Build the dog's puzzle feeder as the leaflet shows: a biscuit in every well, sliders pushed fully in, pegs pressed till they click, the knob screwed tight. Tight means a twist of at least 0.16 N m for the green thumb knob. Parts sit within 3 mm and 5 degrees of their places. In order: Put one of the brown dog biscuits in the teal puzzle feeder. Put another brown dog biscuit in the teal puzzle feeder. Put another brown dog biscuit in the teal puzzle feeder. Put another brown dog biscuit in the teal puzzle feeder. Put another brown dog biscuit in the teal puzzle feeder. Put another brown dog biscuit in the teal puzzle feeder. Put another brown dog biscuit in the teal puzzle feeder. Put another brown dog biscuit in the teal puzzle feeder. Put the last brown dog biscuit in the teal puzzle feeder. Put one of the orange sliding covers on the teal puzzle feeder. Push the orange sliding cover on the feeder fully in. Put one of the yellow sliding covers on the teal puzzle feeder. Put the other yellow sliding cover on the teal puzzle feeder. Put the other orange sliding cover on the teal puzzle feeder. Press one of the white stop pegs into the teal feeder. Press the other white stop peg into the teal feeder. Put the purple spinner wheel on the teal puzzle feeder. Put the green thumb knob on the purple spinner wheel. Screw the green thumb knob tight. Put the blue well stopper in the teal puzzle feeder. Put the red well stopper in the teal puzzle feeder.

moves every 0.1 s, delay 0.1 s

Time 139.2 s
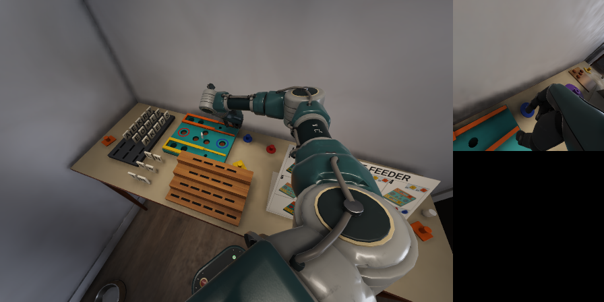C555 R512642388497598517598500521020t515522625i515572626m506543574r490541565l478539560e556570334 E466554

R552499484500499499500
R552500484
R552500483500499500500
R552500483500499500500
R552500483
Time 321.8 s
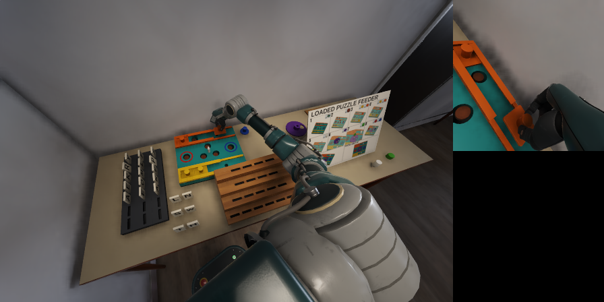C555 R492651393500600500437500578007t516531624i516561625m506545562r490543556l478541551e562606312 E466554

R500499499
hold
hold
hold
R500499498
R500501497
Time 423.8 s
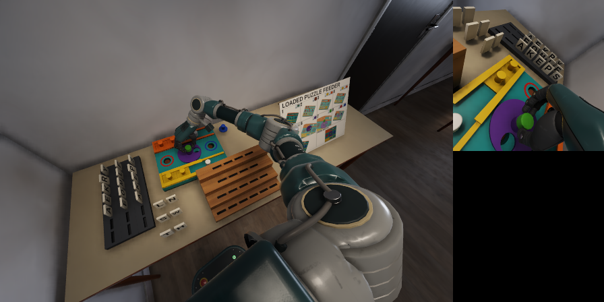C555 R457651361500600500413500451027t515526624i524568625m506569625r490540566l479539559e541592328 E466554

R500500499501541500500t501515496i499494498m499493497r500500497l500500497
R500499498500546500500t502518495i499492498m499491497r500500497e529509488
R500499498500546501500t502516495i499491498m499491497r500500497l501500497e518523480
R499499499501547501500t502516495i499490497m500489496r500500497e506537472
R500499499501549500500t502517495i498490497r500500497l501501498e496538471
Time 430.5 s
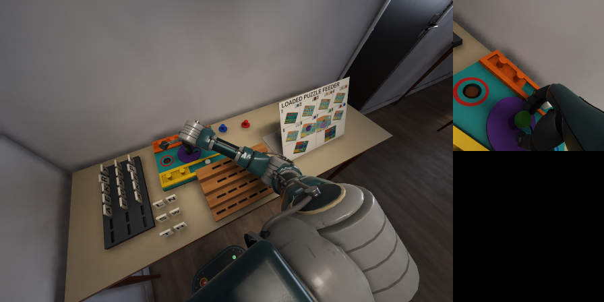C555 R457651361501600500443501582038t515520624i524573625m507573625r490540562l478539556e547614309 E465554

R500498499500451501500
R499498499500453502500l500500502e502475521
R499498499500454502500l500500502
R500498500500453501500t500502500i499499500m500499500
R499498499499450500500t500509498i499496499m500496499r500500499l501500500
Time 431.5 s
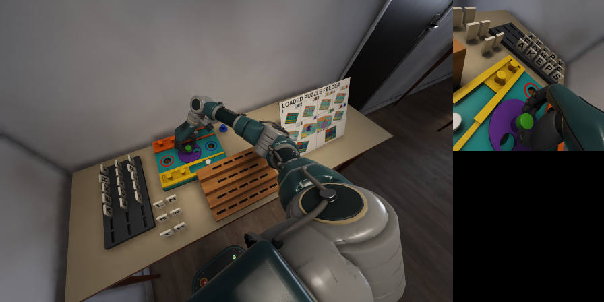C555 R457651361500600500414500450028t515525624i524568625m506569625r490540567l478539560e539597325 E466554

R500499499501534500500t501516496i499492498m500492498r500500497
R500499499500547500500t502520494i499489497m500489497r500500497l501500497e532513485
R500498499500548501500r500500497l501500497
R500499499501547501500m499488496r500500497
R500498500501546501500m499489496r500500497l500500497
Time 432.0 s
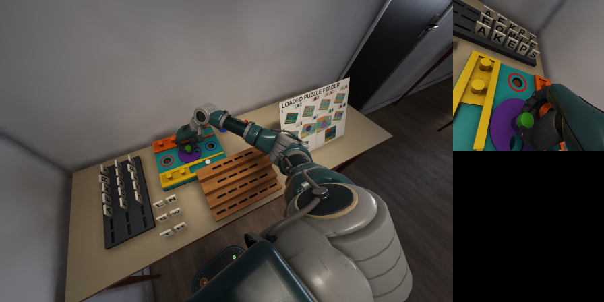C555 R457652360501600500400501508022t515530623i524566625m506568625r490540563l479539557e551602320 E465554

R500498500500546500500t502515495r500500497
R500499499500549500500t502514496i498491497m500490496r500500497l500500498
R501499499501553500500t501513497i498492498m500491497r500501497l500501498
R501499499501555500500t501512497m500492497
R501499499501555499500
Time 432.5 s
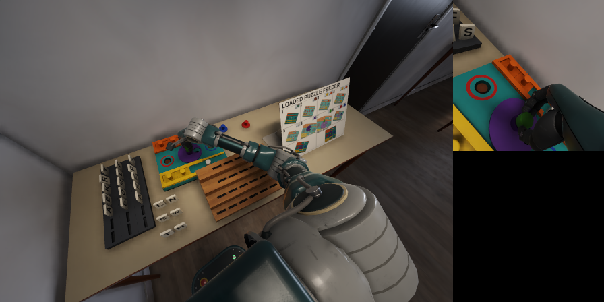C555 R457652360500600499445501583022t516530624i524566625m506567625r490540559l479539553e548612311 E465554

R501499499501555499500t500511497i499492498m500493497r499501499l500501499
R501500499501555499500t499510497
R502499498501541499500t499509497i499493498m500494498r500501499l500501499
R502499498501519499500t499507498i498495499m500496499r500501499l500501499
Rt499510498i498494499m500495499
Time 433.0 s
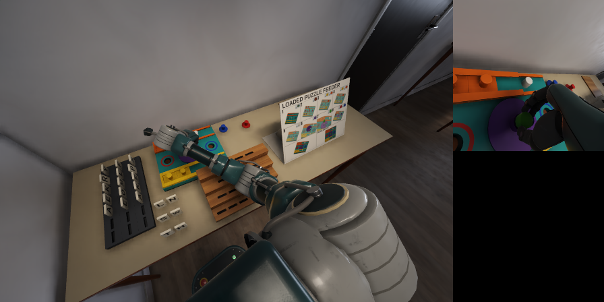C555 R457651361499600500536500593023t517528624i525566625m506567625r490542557l478541552e524619302 E466554

Rt499513497i498492498m499494498r500501499
R500499498500500500500t499514497
Rt498515496i499490498m500493498
hold
hold
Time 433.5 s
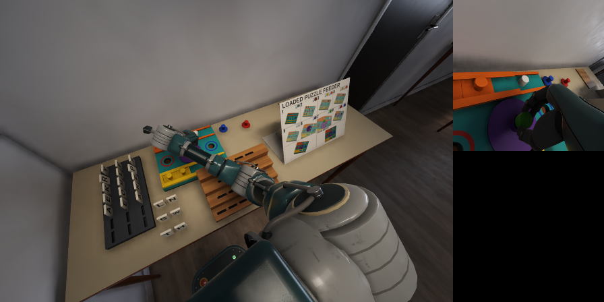C555 R457651361499600501541500591023t517529624i524567626m506566625r490543556l478542551e522619302 E466554

hold
R500499499500500500500
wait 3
R501500498500499499500t499510497i498494498m500495498
R502500498t500502500i500499500m500499500
R502500498500497499500t500499500i500501500m500501500
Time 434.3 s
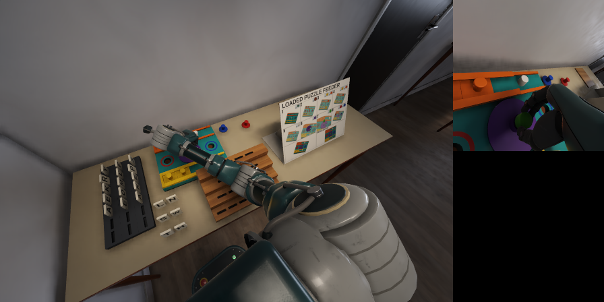C555 R457651361499600501542500591023t516528624i525566626m507566625r490543556l478542551e521619302 E466554

R501501499500491499500t500499500i500501500m500502500
R500501499500473499500t499498500i500502500m500502500
R500500499499455500500t499498500i500502500m500503500
R500500499499446500500t499493500i500507500m500506500r500499502l500499501e554491514
R499499499500444500500t499494500i499506499r500497503l501497503
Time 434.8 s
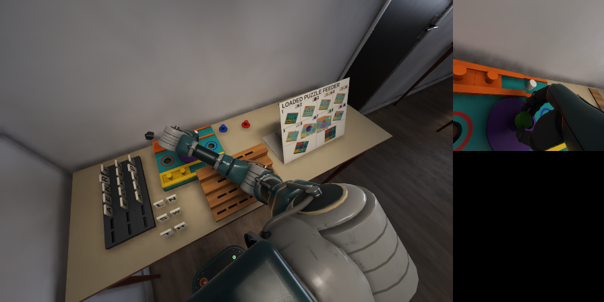C555 R457652361501600500517500599028t517526625i525569626m507568625r490543556l478542551e532619304 E466554

R499499498500444501500t499496500i499504499r500498506l501498505
R499498498500444501500r500499504
R499498498500447501500i499500500r500500503l500500502
R499498499499450501500r500500502l500500503
R499498499499452501500i500499500r500500502
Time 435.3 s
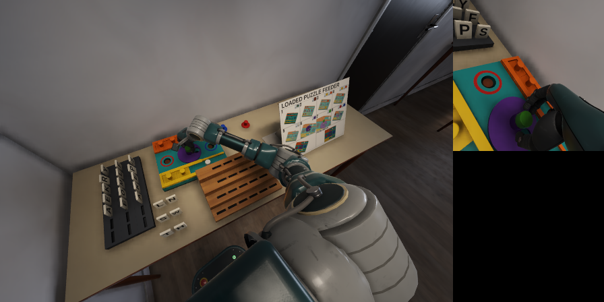C555 R457652361502600500425501566039t516520625i524575625m507574625r490540561l479539556e552608314 E466554

R499497499500453502500r500500502l500500503e494478520
R500498499500453502500t499501500m499499500r500500503
R500498499499451501500t500506499i500498500m499497499r500500502
R498498498499454501500t500504500i500497500m500496500
R498497498500471501500t500505500i500495500m500495500
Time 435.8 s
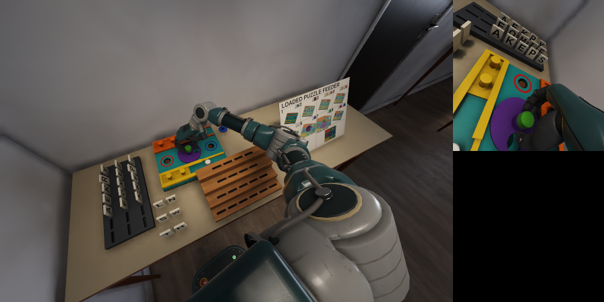C555 R457652361501600500403502474037t515521624i524573625m506573625r490540565l478539559e545598323 E465554

R499498498500488501500i500495500m500496500
R501499498500498500500t500504500i500495500m500496500
R500499499500508500500t500505499i499498499m500497499
R500500499500528500500t501513497i499495499m500494498r500501498l501500498
R500500499500544500500t501514496i499495498m500493497r500500497e532515485
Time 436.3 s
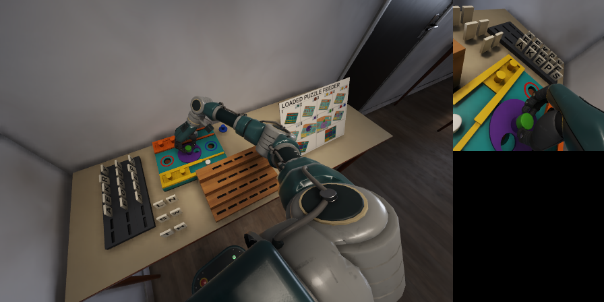C555 R457652361500600500413500451026t515526624i524567625m506568625r490540566l478539559e540597325 E465554

R500499498500549500500t502514496i499494499m500493498l501501497e527521479
R500499499501548500500t502515496i499492498m500491497r500500497
R500499499501547501500t503516495i499491498m499490496r500500497l500500498e511518482
R500499499501547501500l500500498
R500499499501549500500t502514496i499492498m499491497r500500497l500500498
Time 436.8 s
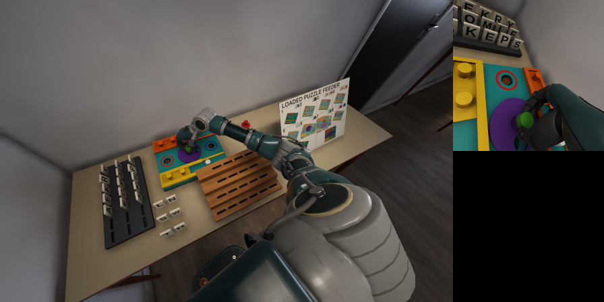C555 R457652361501600500407501537022t515529624i524567625m506567625r490540561l479540556e553606316 E465554

R500499499501552500500t501513496m500492497l500501498
R500499499501555500500t501512496i499493498r500501497l500501498
R500499499501556500500t500511497m500493498l500501498
R501499499500556499500r499501498l500501498
R501499499500555499500t500512497r499501499
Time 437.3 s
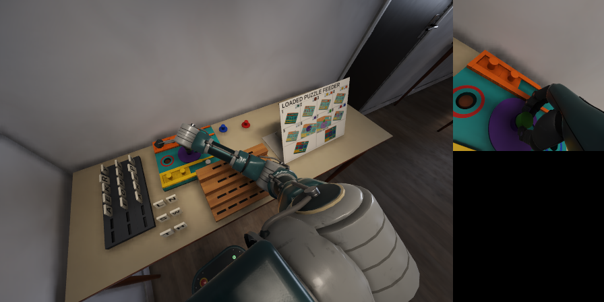C555 R457652361499600500468500595022t516529624i524567625m506567625r491541558l479541553e539619305 E465554

R501499498501545499500t500507498i499496499m500496498
R501499498501525499500t500501500i499500500m500501500r501500501l500499501
Rt500499500i500501500m500502500
R502499499500498499500t500499500i500502500m500502500
R501499499500485499500t499499500i500502500m500503500e516499506
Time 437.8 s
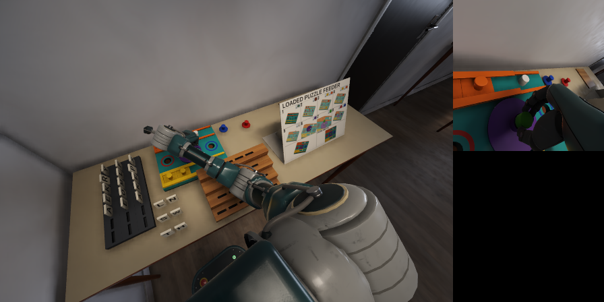C555 R457652361499600500541500591024t516528624i524567625m506567625r490541557l478541552e521620300 E466554

R499499499500465499500t499498500i500503500m500503500
R500499500500451500500t499494500i500505500m500505500r499499502l500500502
R500499499500445500500t499494500i500503500r500498503l501498503e554489516
R499499498500444500500i500502500r499499506l501499505
R498499498499444501500
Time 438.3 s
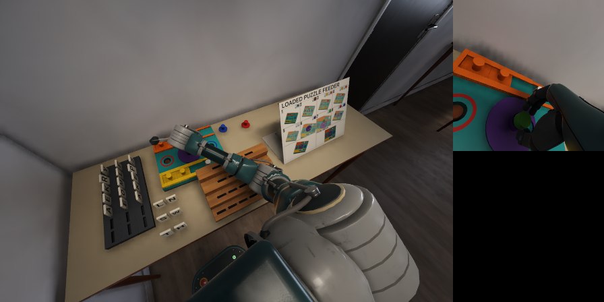C555 R457652361501600500478500598036t516522624i524573625m506573625r490540559l478540554e538618305 E466554

R498499498499446501500l500500503
R499498499500449501500r500500502
R500498499500451502500r500500502l500500502
R499497499499453502500
R499497499499454501500t500501500
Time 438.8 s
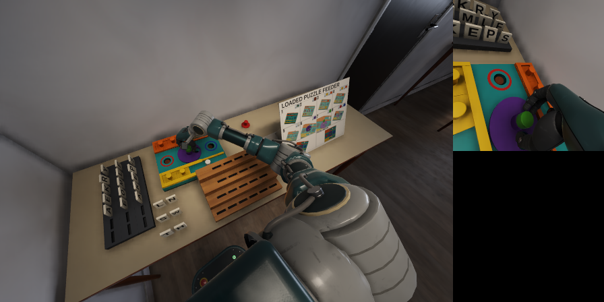C555 R457652361502600500411502545039t515520624i524573625m506574625r490540564l479539558e552606316 E466554

R499498499500452501500t500503500i499499500m500499500
R499499499500450501500t500500501i499500500m500500501
R499498498499460501500t500504500i500496500m500496500
R498497498499478501500t500505500m500495500
R500498498t500506500i500496501m500495500
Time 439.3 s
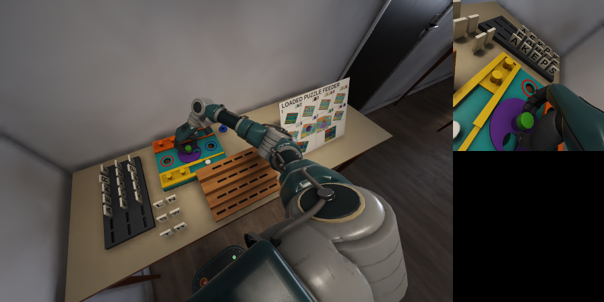C555 R457652361501600501408501460037t515521625i523573625m506573625r490540566l479539560e540598324 E465554

R501499499500501500500t500504500i500496500m500496500
R500500499500517500500i500499500m500498500
R500500499500537500500t501510497i500496498m500495498r500500498l500500498
R501499499501547500500t501512497i499496499m500495498r500500497l501500497
R500499498501548500500t502511497i499495499m500494498
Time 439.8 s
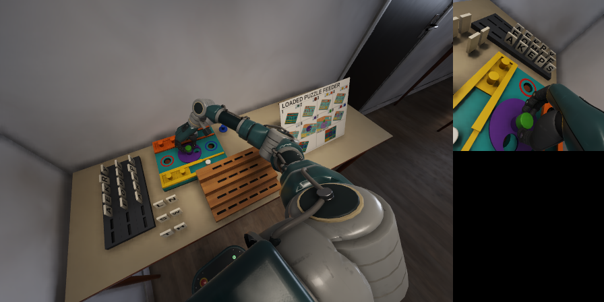C555 R457652361501600500403501474025t515528624i524567625m506568625r490540565l478539559e545600322 E466554

R499498498501547501500t502512497i499493499m500492497r500500497l501501497
R499498499501546501500t502514496i499492498m499491497r500500497e508517484
R500498499501546501500l500500498
R500499499500549500500i499491498m500490497r500501497l500500498
R499499499501553500500t502512497m500491497l500500498
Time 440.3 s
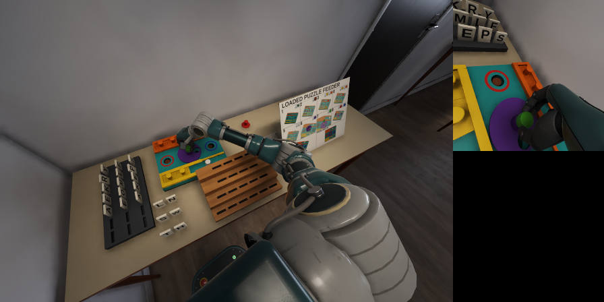C555 R457652360500600500418500557022t515530624i524567625m506567625r490540561l479540555e553607314 E465554

R500498499501555500500t501511497i499492498m500492497r500501497l500501498
R500499499501555500500t501510497i499494498m500494498l500501498
R500499499501555499500t500508498i499496499m500495499r500501498
R501499498501555499500t500507498m500496499l500501499
R501499498501539499500m500497499r500501499e460499494
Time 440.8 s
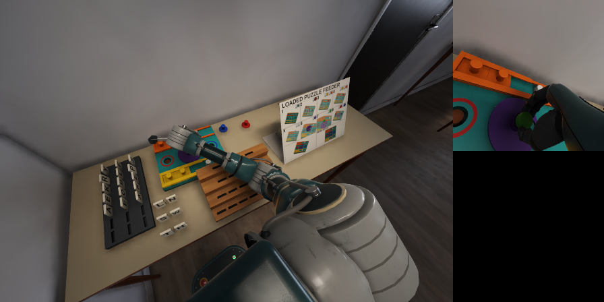C555 R457652361499600500505500600023t516528624i524566625m507566625r490541557l478541552e532619304 E466554

R501498498500516499500t499506499r499501499
R502499498500503499500i499496499r499501500
hold
R500499498500500500500
Ri499497499r500500501l501499501
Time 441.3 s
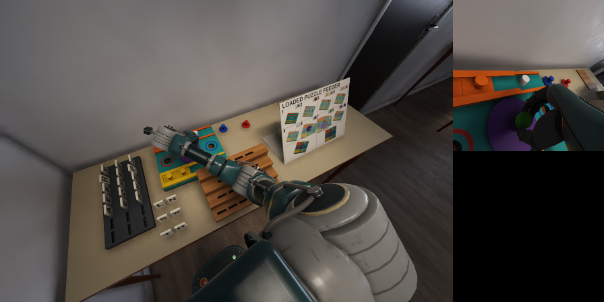C555 R457652361500600500540500592023t516528624i524567625m507566625r490542556l478542551e522619302 E465554

hold
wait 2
R501499499500500500500t499503500i500498500m500499500
R501499499500501499500t500499500i500500501m500499500
R501499499500499499500i500501500m500501500
R500499499500492500500t500499500i500502500m500502500
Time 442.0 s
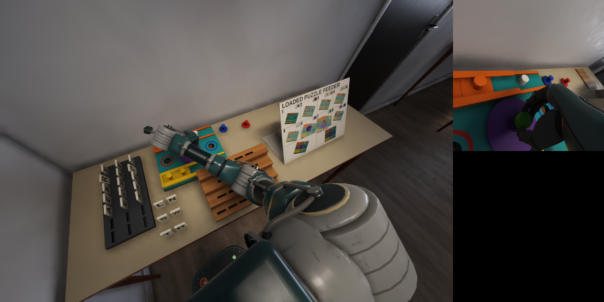C555 R457652361500600500541500591025t516527625i524568626m507566625r490542557l479541552e521619302 E466554

R500500499500473500500t500499500i500503500m500503500
R500499499500455500500t500498500i500503500m500504500
R500499499500447500500t499494500i500505500m500506500r500499502l500499502e553491514
R499499499500445501500i500503500r500498504
R499499499500445501500r500498507l500499505
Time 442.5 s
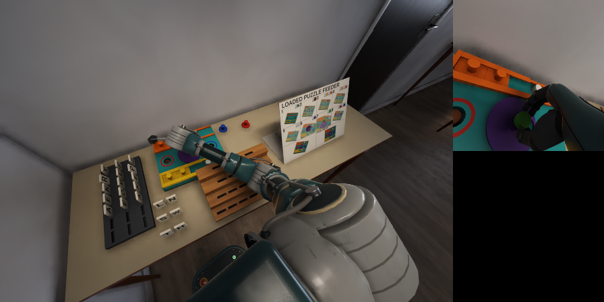C555 R457652361501600500496500600031t516525625i524571626m507570625r490542557l479541552e537618306 E466554

R499499498500445501500
R499498498500448501500i499500500r500500504l501499504
R499498499499451501500l501500502
R499498499499453501500r500500501
R499498500500454501500l500500501e493479519
